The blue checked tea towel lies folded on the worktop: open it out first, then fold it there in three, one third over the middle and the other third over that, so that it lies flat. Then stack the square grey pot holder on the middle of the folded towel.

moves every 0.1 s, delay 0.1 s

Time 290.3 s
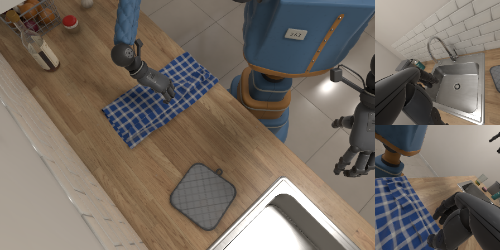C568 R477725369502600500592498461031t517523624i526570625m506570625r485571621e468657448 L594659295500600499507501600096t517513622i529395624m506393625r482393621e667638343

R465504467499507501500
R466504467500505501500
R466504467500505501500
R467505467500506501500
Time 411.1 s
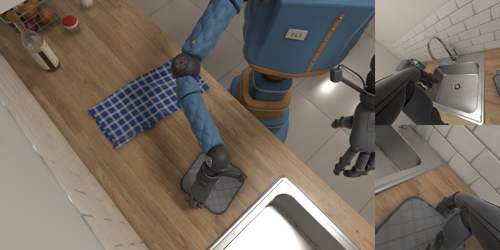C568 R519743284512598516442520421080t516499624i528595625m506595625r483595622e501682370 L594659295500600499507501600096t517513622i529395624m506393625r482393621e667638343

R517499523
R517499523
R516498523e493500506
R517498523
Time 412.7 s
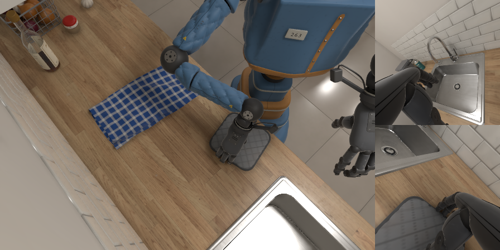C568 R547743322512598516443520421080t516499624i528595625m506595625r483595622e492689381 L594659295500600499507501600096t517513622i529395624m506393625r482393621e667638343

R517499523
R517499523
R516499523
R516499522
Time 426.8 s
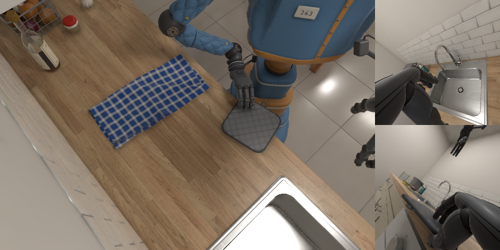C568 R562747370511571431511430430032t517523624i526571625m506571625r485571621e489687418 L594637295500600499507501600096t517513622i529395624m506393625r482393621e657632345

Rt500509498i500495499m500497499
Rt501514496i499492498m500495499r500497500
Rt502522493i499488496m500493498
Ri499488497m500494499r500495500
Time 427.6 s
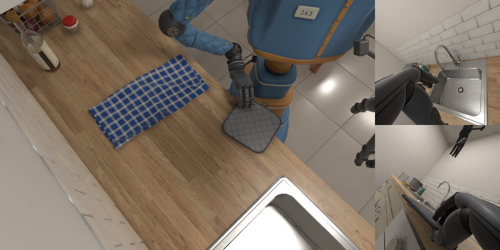C568 R562747370511570430510429431017t517533622i525566624m506568624r486565621e489687418 L594637295500600499507501600096t517513622i529395624m506393625r482393621e657632345

Rt501511497i499490497
Rt502516494i499488496m500493498
Rt502518494i499488496
Ri499487496m500492498r500498499
R501499501
R500493499
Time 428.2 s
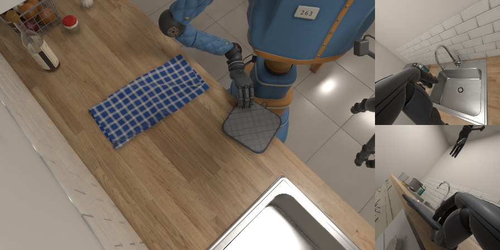C568 R562747370511570429510428431017t517533622i525565624m506567624r486563620e489687418 L594637295500600499507501600096t517513622i529395624m506393625r482393621e657632345

R499485496e493491495
R499480494e491488494
R499479493t502518494i499487496m500492497r500499500e491488496
R497477491e489486497
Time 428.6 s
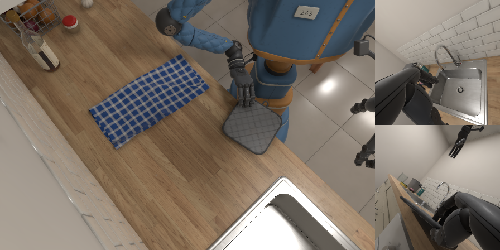C568 R561741368511571430510429430012t517536621i525563624m506565624r486562620e487685417 L594637295500600499507501600096t517513622i529395624m506393625r482393621e657632345

R496475488
R494474485i499487496m500493498r500498500
R492472483i499486496r500497499
R490467483m500493499
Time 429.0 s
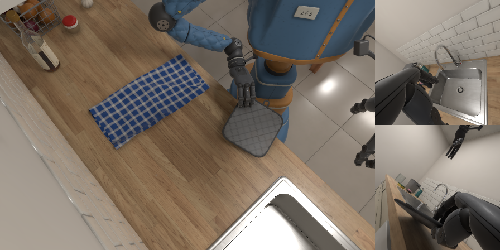C568 R558730362511571431511430430008t516538621i525562624m506563623r486562620e482678416 L594637295500600499507501600096t517513622i529395624m506393625r482393621e657632345

R489463484t503515494i499486495m500494498r500497499
R488460486i499486495m500494498
R488459489t503514495i499486495e485470503
R491465492499500500500m500494498
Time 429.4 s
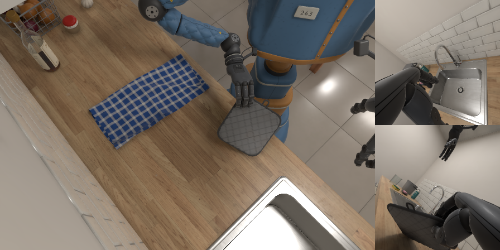C568 R553715355511571431511430430004t517541620i525561624m506561624r486560620e475667417 L594637295500600499507501600096t517513622i529395624m506393625r482393621e657632345

R494476495498499500500i499485494m500493497
R497487497
hold
hold
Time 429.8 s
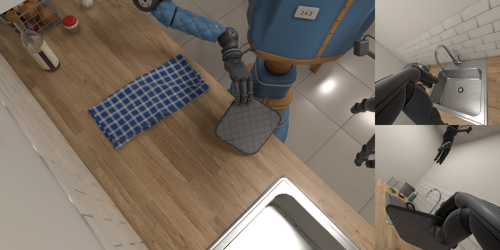C568 R550706353512570430511429431004t517541620i525561624m506561624r486560620e472659419 L594637295500600499507501600096t517513622i529395624m506393625r482393621e657632345

hold
hold
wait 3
Rt503512497i499484494m500493497r500497499
hold
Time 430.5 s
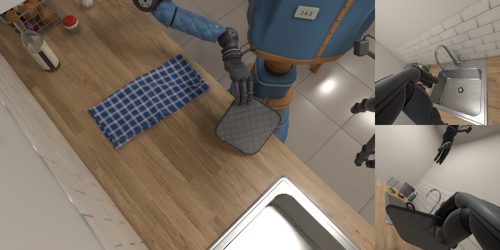C568 R550706352512570430511429431004t517541620i525561624m506561624r486560620e472659419 L594637295500600499507501600096t517513622i529395624m506393625r482393621e657632345

hold
Rt503515495i499484494m500493497
hold
hold
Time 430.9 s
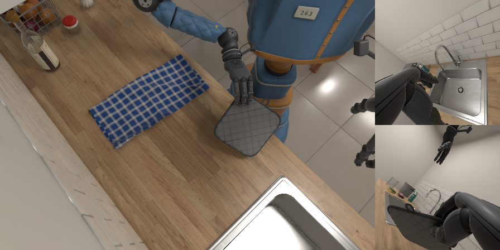C568 R550706352512570430511429431004t517540622i525560624m506560624r486559620e472659419 L594637295500600499507501600096t517513622i529395624m506393625r482393621e657632345

hold
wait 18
R488497496499502500500i499483493m500492496
R474496492500505500500
R464496496500507500500
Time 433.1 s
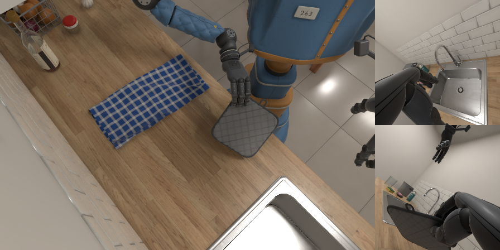C568 R546706351510570429510428431004t517540622i525560624m506560624r486559620e471658420 L594637295500600499507501600096t517513622i529395624m506393625r482393621e657632345

R459495503500509500500
R455494506500510500500
R455494506500510500500
R453495504500510500500
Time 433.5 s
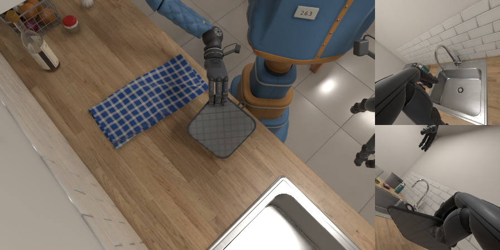C568 R527704351501570429500429430004t517539622i525560624m506560624r486559620e467647428 L594637295500600499507501600096t517513622i529395624m506393625r482393621e657632345

R452495502500510501500
R452495504500511501500
R452495508500511500500
R453496514500509500500
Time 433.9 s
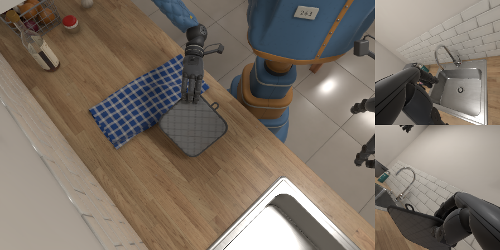C568 R505703353490571430489429430004t517539622i525560624m506560624r486559620e466636437 L594637295500600499507501600096t517513622i529395624m506393625r482393621e657632345

R455496520500506500500e503475521
R458497527e505475523
R460497531500501501500
R463498535
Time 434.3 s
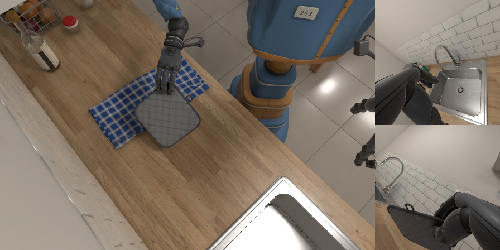C568 R485702362485571431484429431004t517539622i525560624m506560624r486559620e467624446 L594637295500600499507501600096t517513622i529395624m506393625r482393621e657632345

R466498538
R468498538
R470500536
R477505529
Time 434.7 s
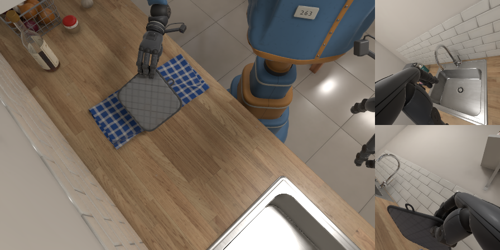C568 R470702378484571431485430431004t517539622i525560624m506560624r486559620e470615452 L594637295500600499507501600096t517513622i529395624m506393625r482393621e657632345

R485511520
R493515509
R499516503
R501510501
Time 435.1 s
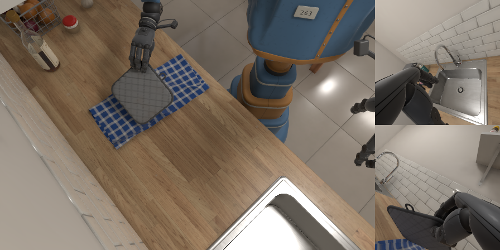C568 R464707385485571431485430431004t517539622i525560624m506560624r486559620e470616451 L594637295500600499507501600096t517513622i529395624m506393625r482393621e657632345

hold
hold
Rt502515495r500499500
hold
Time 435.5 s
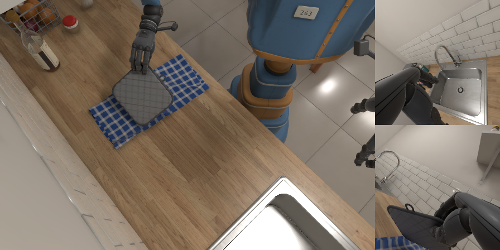C568 R464709385484571431484430431004t517539622i525560624m506560624r486559620e469619450 L594637295500600499507501600096t517513622i529395624m506393625r482393621e657632345

hold
hold
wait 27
R501499502t503514495i499487495m500494498r500498499
R502504506t502507498i500492498m500496499r500499500
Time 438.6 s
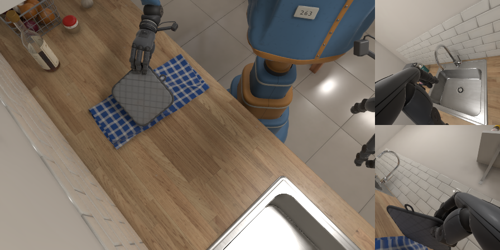C568 R464709385484571431484430431004t517539622i525559624m506560624r486559620e469619450 L594637295500600499507501600096t517513622i529395624m506393625r482393621e657632345

R504510511t500499500i500500499m500500499r500501500
R504513513i500500499m500500499
R504514513t500501500i500499500r500500499
R504515512t500501500i500500501m500501500r500501500
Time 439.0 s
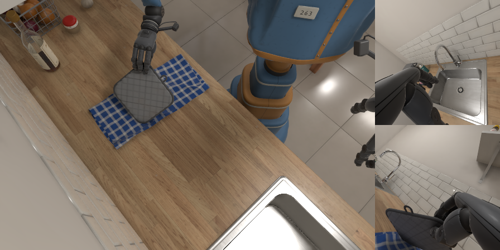C568 R465713389484571431484430431007t517537623i525560624m506560624r486560620e468623448 L594637295500600499507501600096t517513622i529395624m506393625r482393621e657632345

R504515510t500500499i500501500
R503515510t500499499i500502499m500502500r500502501
R503515510r500502500
R503516509t500499500i500502500m500502500
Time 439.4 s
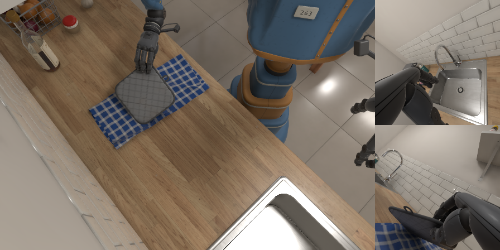C568 R466720393484571431485429431009t517536622i525561624m506562624r486561620e467630444 L594637295500600499507501600096t517513622i529395624m506393625r482393621e657632345

R503516508t500498500r500501500
R503516507r500501500
R502517507t500497500i500502500m500501500r500502500
R502517506t500496501m500502501r500503501
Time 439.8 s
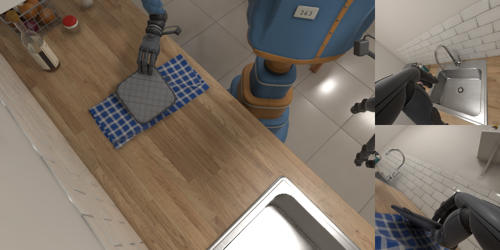C568 R466728396484571431485429431013t516534622i525563624m506564624r486563620e466638440 L594637295500600499507501600096t517513622i529395624m506393625r482393621e657632345

R502517506t500495501i500503501m500503501r500503501
R503517505t500496501r500503501
R502516504501500500500t500496500i500503500m500503500r500503500
R502509503505500499500
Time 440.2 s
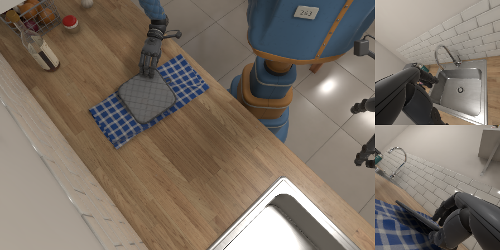C568 R467736398485571431484429431021t516529623i525566625m506566624r486566621e467647436 L594637295500600499507501600096t517513622i529395624m506393625r482393621e657632345

R501501502509501498500t500498500
R501497502512501497500t500498500i500502500m500502500r500502500
R502497502512500497500t501497500i500503500m500503500r500503500
R501497502513499497500t501495500i500504500m500504500r500504500
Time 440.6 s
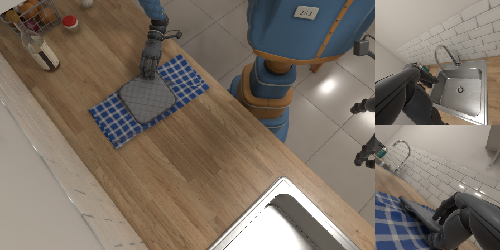C568 R467739399486579440482439423027t516525623i525568624m506569624r485569621e467643437 L594637295500600499507501600096t517513622i529395624m506393625r482393621e657632345

R501497502515499497500t500497500m500502500
R501497503514500497500t500495500i500505500m500505500r500505500
R502498504512500497500t500497500i500503500m500503500r500503500
R502498504511500498500t500493500i501506500m500507500r499506500e501484503 Le499499500
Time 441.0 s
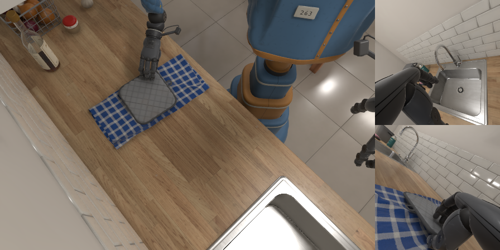C568 R467739401490590458480457412036t517521623i526573625m506573624r485573621e467632442 L594637295500600499507501600096t517513622i529395624m506393625r482393621e657632345

R502499504510500498500t500498500i500502500m500502500r500502500e501486503
R502499504509500498500t500493500i501506500m500506500r499507500e501488502
R501498503507500498500t500498500i500502500m500502500r500502500e501491502
R502500505507500498500t500493500i501507500m500507500r499507500
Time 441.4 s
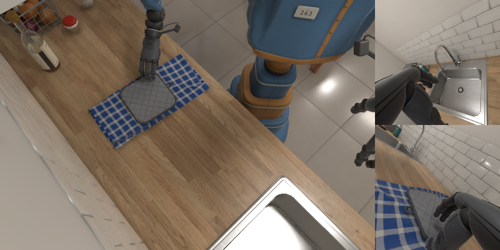C568 R468739402493596472479471407046t517515623i526578625m506578624r485579621e467626444 L594637295500600499507501600096t517513622i529395624m506393625r482393621e657632345

R502499504506500499500t500493500i501507500m500507500r499506500
hold
hold
hold
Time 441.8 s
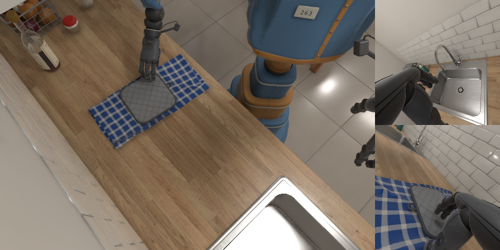C568 R468740404495598480478480405062t517508623i527586625m506586624r484586621e467623445 L594637295500600499507501600096t517513622i529395624m506393625r482393621e658632345

hold
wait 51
R501488503
R502476506t500498500i500502500m500502500r500502500
R502468509499501500500t500493500i501507500m500507500r499508500
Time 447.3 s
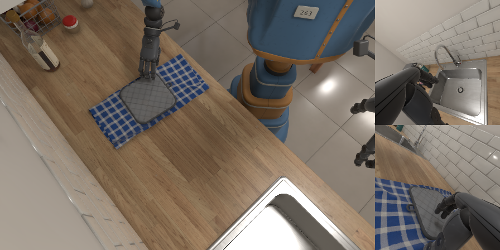C568 R468737404495598480478479405064t517507623i527587625m506587624r484587621e468621446 L594637295500600499507501600096t517513622i529395624m506393625r482393621e658632345

R502467512497501501500t500499500i500501500m500501500r500502500
R500471514492504503500t500495500i500504500m500505500r500505500
R499477515487506505500t500498500i500502500m500502500r500502500
R499480516485507506500t500492500i501508500m500508500r499508500
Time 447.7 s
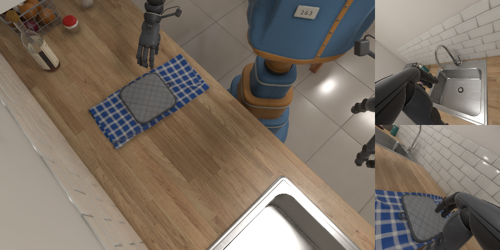C568 R468724409491596472475471408074t517502623i528592625m506592625r483592621e471610450 L594637295500600499507501600096t517513622i529395624m506393625r482393621e658632345

R499480517485507506500t500498500i500502500m500502500r500502500
R499480517485508505500t500494500i501505500m500506500r500505500e499509505
R500481517485508505500t500497500i500502500m500503500r500502500e498513504
R500481517485507506500t500493499i500505500m500508500r499508500e496517498
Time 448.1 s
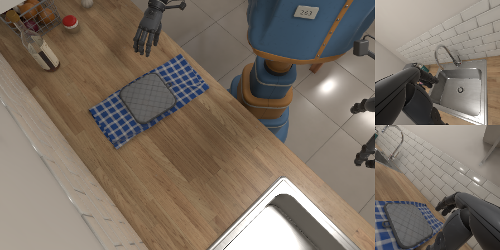C568 R467715415479586454468449420087t516495624i528598625m506598625r483598621e471612452 L594637295500600499507501600096t517513622i529395624m506393625r482393621e657632345

R499482517485507506500t501498500m500502500r500503500e494519492
R499485514487506505500t501494499i501506499m500506500r499506500e495519493
R500488511490505504500e496515494
R500493507t500497499i500503499
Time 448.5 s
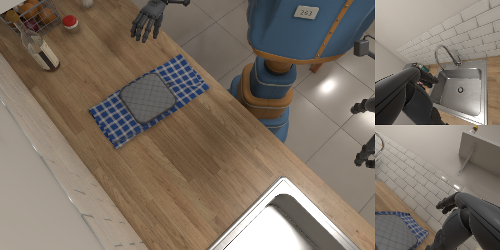C568 R466708421468573440466432435096t517489622i529604624m506605625r482605621e469619450 L594637295500600499507501600096t517513622i529395624m506393625r482393621e657632345

R501497503
hold
hold
hold
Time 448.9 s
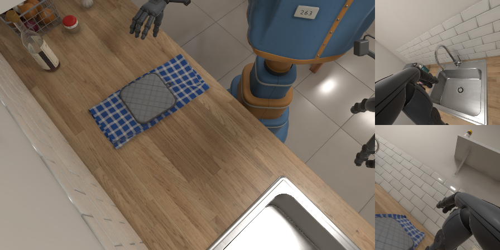C568 R466707422466571439466430437096t517487622i529606624m506607625r482607621e469621450 L594637295500600499507501600096t517513622i529395624m506393625r482393621e657632345

hold
hold
hold
hold
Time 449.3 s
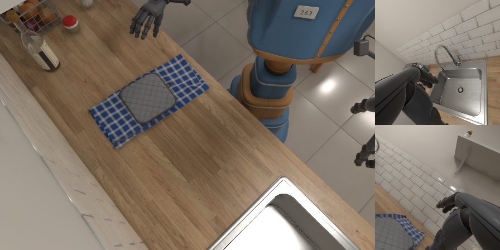C568 R466707422466571439466430437096t517487622i529606623m506607625r482607621e469621450 L594637295500600499507501600096t517513622i529395624m506393625r482393621e657632345

hold
hold
hold
hold
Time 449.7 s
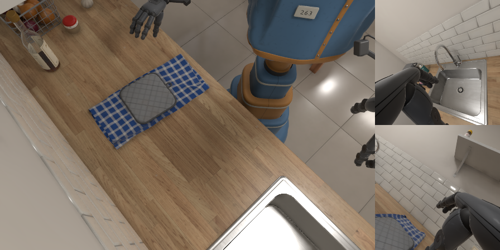C568 R466707422466571439466430437096t517487622i529606623m506607625r482607621e469621450 L594637295500600499507501600096t517513622i529395624m506393625r482393621e657632345

done
